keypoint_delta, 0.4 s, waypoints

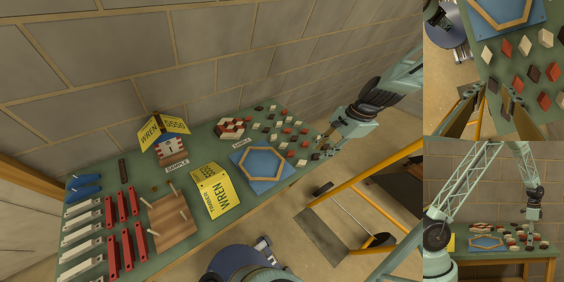R 576 599 433, 0 100 0, -8 0 100, 46. Base. Camera 670, 0 77 64, 100 0 0

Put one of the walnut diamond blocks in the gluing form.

R501519499500501500500501500 B500500500
